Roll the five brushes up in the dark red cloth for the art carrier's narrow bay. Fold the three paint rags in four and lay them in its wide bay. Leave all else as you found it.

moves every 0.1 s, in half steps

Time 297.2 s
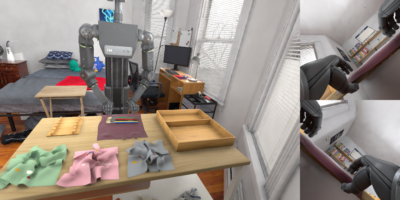C522 R441626478524540412510409461033t512516604i517562605m504562605r490563602l477565592e383572538 L480626488524541412489591540034t512484605i518437606m503437605r489437603l476435592e501571569

hold
L500500500
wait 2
R500498500t500505500i500496500m500496500r500495500l500495500 L500498500t500494500i500507500m500505500r500506500l500503500
R500496502 L500496502e496500509
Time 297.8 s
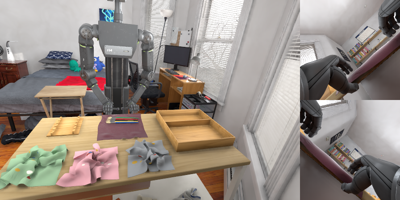C522 R441626478524540412510409461032t513517604i517561605m504562605r490562602l477564592e384572538 L480626488524541412489591540032t513483605i518439606m503438605r489438603l476436592e501571569

R498496502t500505500m500496500r500495500l500495500 L499496504i500507500m500505500r500506500l500503500e494498513
R499496504t500504500i500497500m500496500r500495500l500495500 L499496504t500495500i500507500m500505500r500506500l501504500e490498514
R499496504t500504500i500497500m500496500r500495500l500495500 L497496505t500495500i500507500m500505500r500506500l501504500
R499496504t500504500i500497500m500496500r500495500l500495500 Li500507500m500505500r500506500l500505500
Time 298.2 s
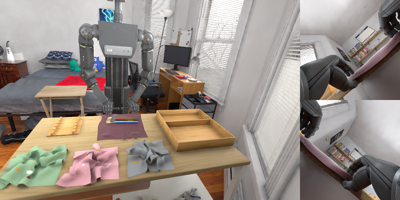C522 R441625478524540412510409461021t513523604i517557605m504556605r490555602l476557592e383572539 L480625488524541412489591540016t513476605i518448606m503445605r489447603l477441592e500571571

Rt500504500i500497500m500496500r500495500l501495500 L498496502t500495500i500507499m500505500r500506500l500505500
R498498502t500504500i500497500m500496500r500495500l501495500 L499496504t500495500i500507500m500505500r500506500l500506500
R499498504t500504500i500497500m500496500r500495500l500495500 Lt500495500i500507499m500505500r500506499l500506499
R499496504t500504500i500497500m499496500r500495500l500495500 L499498504t500495500i500508498m500505500r500506499l500506499
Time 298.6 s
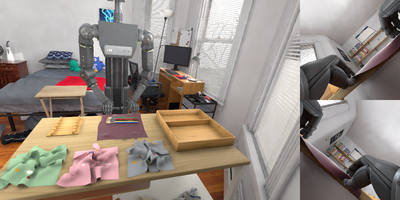C522 R441625478524541412510409461012t513528604i517553605m504551605r490549602l477550592e382571539 L480624489524541412489591540005t513470605i518454607m503451605r489454602l477447592e500571571

R499496504t500504500i500497500m499496500r500495500l500495500 Lt500495500i500508498m500505500r500506500l500506500
Rt500504500i500497500m500495500r500495500l500495500 L499500504t500493499i500503499m500505500r500505500
R498498502t500504500i500497500m500495500r500495500l500495500 L500498502t500491499m500506500r500504500l500505500
Rt500505500i500497500m500495500r500495500l500494500 Lt500491499m500506500l500506500
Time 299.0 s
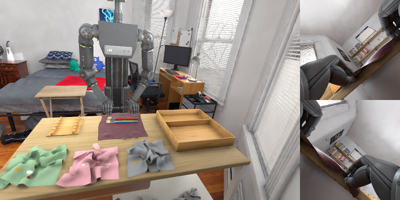C522 R441625479524540412510409461004t513531605i517550605m503547606r489544602l476544592e382571540 L480624490524541412489591540000t513468606i518457606m503456606r489460602l477454592e500571572

Rt500505500i500497501m500494500r500495500 Lt500491499i499502500m500506499l500506500
Rt500507499i500496500m500493499 Lt502480492i498511496m501506496
Rt500508499i500495500m501498499r500497499 Lt504464482i497521490m502512493
Rt500504498i500493499 Lt507454471i497527485m502516491
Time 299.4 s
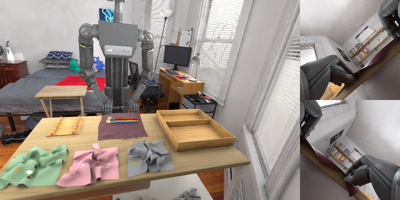C522 R441624479524540412510408461002t513532606i517548606m503545607r489540603l477540592e381571540 L480624490524541412489591540000t512465606i517457606m503457606r489461602l476460592e500570572

Rt499504499i500493499
Rt499506499i500495499m500497499
Rt501522492i499489495m500493497 Li496527485
Rt504537481i498481490m500489494
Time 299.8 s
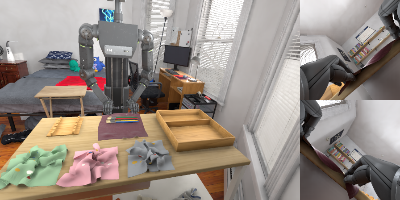C522 R441624479524540412510408461000t513533606i518546606m503545606r489539602l477540592e382571540 L480624490524541412489591540000t513463605i518456606m503459606r489461602l476460592e500570572

Rt507548470i497473486m501484492
L500502498
hold
hold
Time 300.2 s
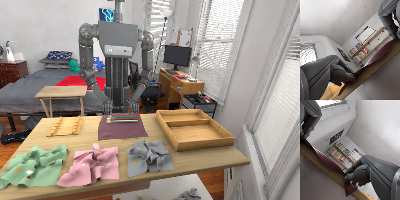C522 R441624480524540411510408461000t514535606i518547607m503546607r489538602l477540592e381571540 L480624490524541412490591540000t513463605i519456606m503459606r489461602l476460592e500570572

hold
hold
hold
hold
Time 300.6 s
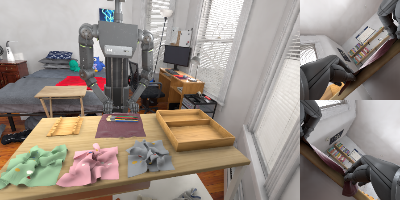C522 R441624480524540411510408461000t514536606i519547607m503546607r489538602l477540592e381571540 L480624490524541412490591540000t513463605i519456606m503459606r489461602l476460592e500570572

Rm501483491
hold
hold
hold
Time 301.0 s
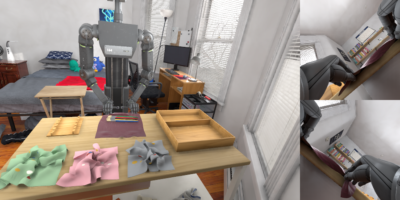C522 R441624480524540411510408462000t516539605i519550607m504538604r489538602l477540592e381571540 L480624490524541412489591540000t513463605i519456606m503459606r489461602l476460592e500570572

Rt504541472m501492495
hold
hold
hold
R501500496 L500496498
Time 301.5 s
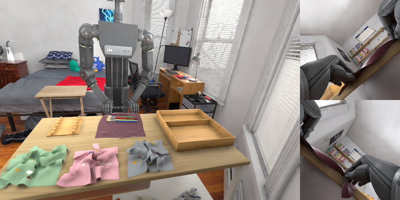C522 R441624480524540411510408462000t515539605i519550607m503536603r489538602l477540592e381571540 L480624490524541412489591540000t513463605i519456606m503459606r489461602l476460592e500570572

R501494496 L500490498502500502500e501496516
R499486496504500501500 L500482498e501494526
R499480496 L502476498504500501500e502492532
R499476496507500503500 L501474496504500501500e506490531
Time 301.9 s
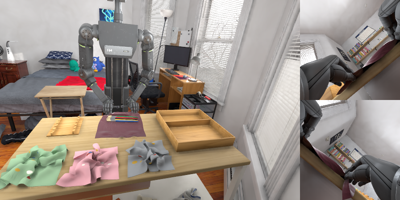C522 R441622479524541412510409460000t515540604i519549607m503536603r489538602l477540592e379571541 L480622489524543413489591541000t513463605i519456606m503460606r489461602l476460592e500570575

R501474494509500502500 L503472493506500501500
R502474489513500504500 L504474489511500502500
R503474485515500503500 L503474485515500503500
R505476481517500505500 L505476483517500505500
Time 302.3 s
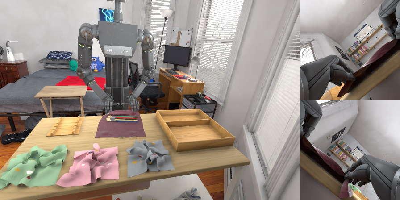C522 R441618478523547415512412454000t515540604i519549607m503535603r489538602l477540592e374569543 L480618488523548415488588546000t513462605i519456606m503460606r489461602l476460592e502568580

R506476479517500505500 L506476479519500505500
R507476474521500506500 L505476475521500506500
R507476472525500505500 L509476470526500507500
R508478468528500507500 L508478466528500507500t506458472
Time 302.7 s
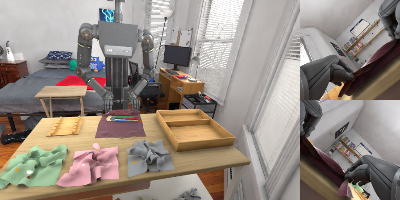C522 R442615474521558421515418444000t515540604i519550607m503536603r489538602l477540592e371568546 L481614484522558422485581556000t513462605i519456606m503460606r489461602l476460592e503567584

R508480466530500507500e505494529 L510478464530500507500
R509482470526500507500 L508482468526500507500
R506486477521500504500 L507486474520500507500
R504490487 L505490485511500504500
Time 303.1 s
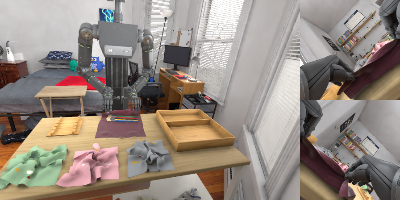C522 R444612469518570431518428432000t515540604i519550607m503536603r489538602l477540592e372567550 L483612479519571432481571568000t514461605i519456606m503460606r489461602l476460592e500566586

hold
L500498498
R500500500500500502500
hold
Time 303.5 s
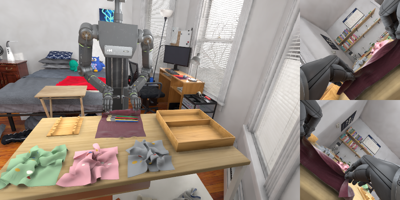C522 R444612468518571432518430431000t515540604i519550607m503536603r489538602l477540592e373567551 L483611478518572433481569570000t514461605i519456606m503460606r489461602l476460592e499566587

hold
hold
R499500494504500501500 L501500496504500501500
R502500487511500502500e504502497 L504500489511500502500e491502498
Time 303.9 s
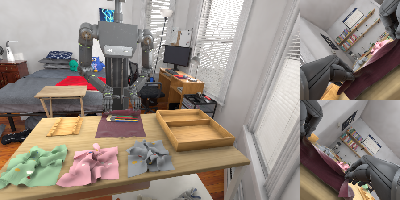C522 R444612468518572433519431430000t515540604i519550607m503536603r489538602l477540592e373567551 L483611478518573434481568570000t514461605i519456606m503460606r489461602l476460592e499566587

R504500477519500505500e507504493 L506500479519500505500e488504492
R508498468525500505500e509506484 L508498468525500505500e493508483
R509498462530500509500e511510473 L511498461532500508500e501512471
R511498459534500508500e506512456 L512498457534500510500e511514459
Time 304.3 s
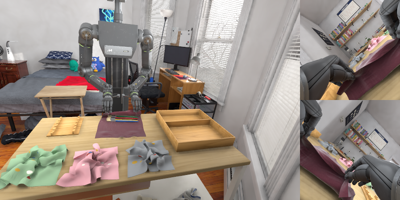C522 R445612463515582444521442421000t515540604i519550607m503536603r489538602l477540592e375568549 L485612473516582445478557579000t514461605i519456606m503460606r489461602l476460592e498567584

R511500461534500510500e499514441 L511498459534500510500
R511500463536500510500e500514435 L509500462534500510500
R510504464536500510500e504512434 L508504464536502510500
R510506466536500510500 L508506464536502510500
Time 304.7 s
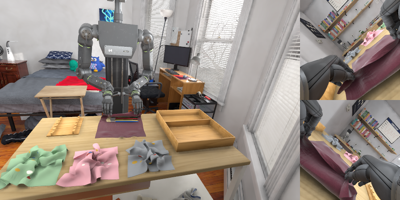C522 R446613457510592461523460411000t515540604i519550607m503536603r489538602l477540592e375570539 L486612467511592462476539589000t514460604i519455606m503460606r489461602l476460592e502570576

R510508466536500510500 L510508466536502510500
R510508468536500510500 L510508466536500510500
R508508468538498509500 L508508468538500509500
R509508470538498509500 L509508470538500509500
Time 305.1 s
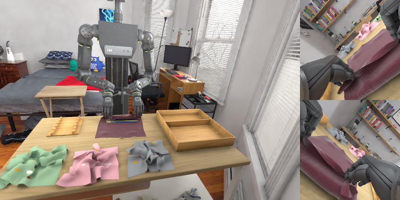C522 R448614452505598481525481405000t515540604i519550607m503536603r489538602l477540592e378572529 L487614462505598482474519595000t514459604i519455606m503461606r489461602l476460592e506571564

R507508470541498511500e519498417 L509508470541500511500
R507508470543500510500e519494407 L509508470543500512500
R507508472543500512500e521490407 L507508470543500512500
R507508472541500511500e524486410 L505508473541500511500e514490414
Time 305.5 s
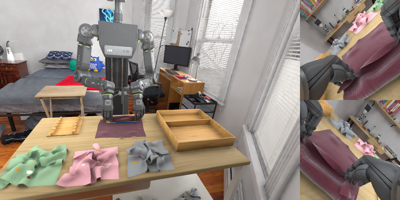C522 R449616448499600505525505403000t515540604i519550607m503536603r489538602l477540592e382571515 L488616457499600506474494596000t514459604i519455606m503461606r489461602l476460592e507571551

R506506479534500510500e521484425 L504506479534500510500e519486425
R503504485526500507500e513484441 L506504487526500507500e522486441
R501502494517500505500 L503502493515500505500e514490465
hold
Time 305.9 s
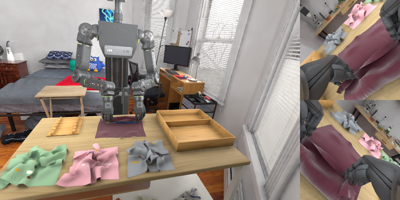C522 R450617446495598519525520405000t515540604i519549607m503536603r489538602l477540592e384569505 L489617455495598520475479595000t514459604i519455606m503461606r489461602l476460592e510569541

L500498502
hold
hold
hold
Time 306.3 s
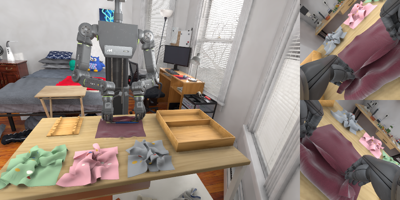C522 R450617446495598520525521405000t515540604i519550607m503536603r489538602l477540592e385569504 L489617455495598520475479594000t514459604i519455607m503461606r489461602l476460592e511569540

R501500496502500500500 L502500498504500499500
R502500491504500501500 L503500493506500501500
R504500487506500501500 L504502489508500501500
R503502483509500502500e508490468 L503502485509500502500
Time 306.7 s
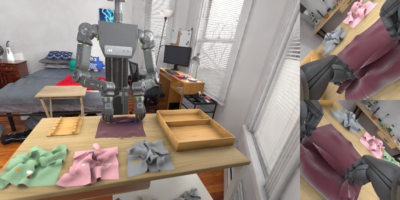C522 R450617445494597523525523406000t515540604i519549607m503536603r489538602l477540592e386568503 L489617454494597524475476594000t514459604i519455607m503461606r489461602l476460592e511569538

R503502483509500502500e507486462 L503504485509500502500
R503504483509500502500e505484460 L503502485509500502500e508490468
R503506485509500502500e506484464 L504504487509500502500e515486469
R503506485e506486466 L504506487e517486470
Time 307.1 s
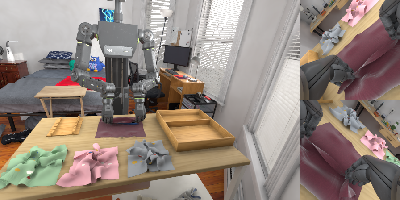C522 R451618442493596527525528407000t515540604i519549607m503536603r489538602l477540592e387566497 L490618452493596528475471592000t514458604i519455607m503461606r489461602l476460592e511567534

R502506487505500503500e505486471 L504506491504500501500
R502504489504500501500e502488475 L504504491504500501500
hold
hold
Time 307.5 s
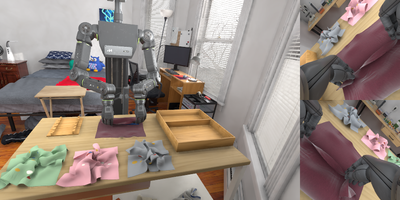C522 R451619440492595530524531408000t515540604i519549607m503536603r489538602l477540592e387564493 L490619450492595531475468592000t514458604i519455606m503461606r489461602l476460592e512566530

hold
hold
R500494500498500500500t505539473 L500496502498500498500t505463474i495526486
R500490498496500499500t502526485i497479491m500502499r499506501l498505501 L500492500496500499500t503475485i497518491m501504496r499494501l498495501
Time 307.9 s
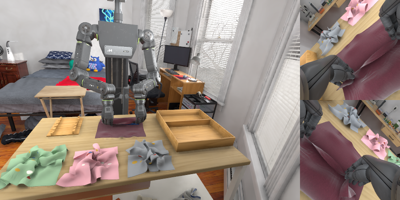C522 R451619440492595529524530408000t515540604i519550607m503536603r489539602l477540592e387564493 L491618450492595530475469592000t514458604i519454607m503461606r489461602l476460592e512566530

R501488494494500499500t499501497i498498498m499515502r499515501l497516502 L501492496494500499500t500501497i499499498m500488499r499485501l498484501
R501492492491500498500t498479501i498508498m499526503r499523501l500524500 L502492491492500499500t499522501i500485499m500479500r499478500l500478500
R504494487491500498500t499473501i500513498m499526504r500520500l501518499 L504494487491500498500t499528501i499487498m500480500r500480500l502480499
R503496485491500498500t498471500i500515498m502520501r501511499 L503496485491500498500t498530501i498484499m500482500r501489499l502490499
